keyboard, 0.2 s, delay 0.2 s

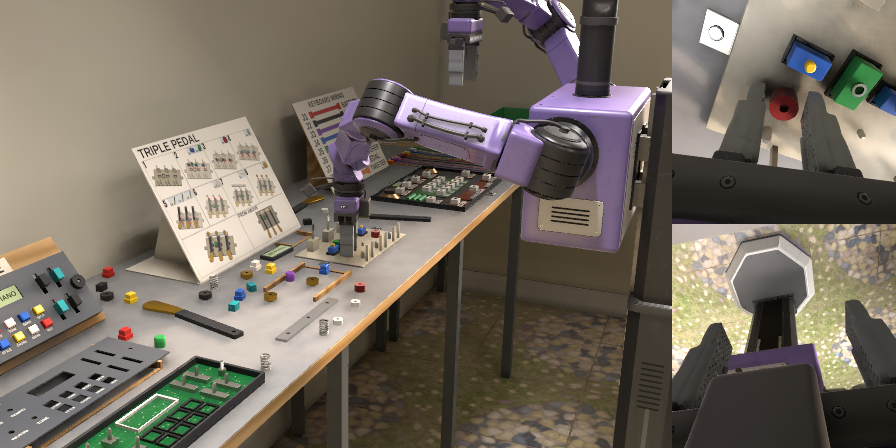R 269 211 1728, 0 100 0, 43 0 90, 94. L 26 575 1678, 0 100 0, 19 0 98, 31. Base. Camera 597, 0 30 96, 100 0 0

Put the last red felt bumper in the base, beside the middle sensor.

L> r10 z5
